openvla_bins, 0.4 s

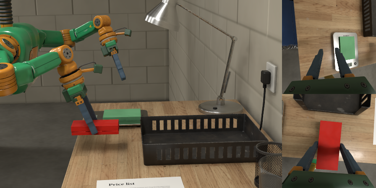R -138 94 1347, 39 89 24, 3 25 -97, 65. L -70 -68 1754, 36 93 -9, 3 -11 -99, 36. Camera 504, -2 -97 -25

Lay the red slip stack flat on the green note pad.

141 108 196 128 129 128 175 128 128 128 128 128 128 115
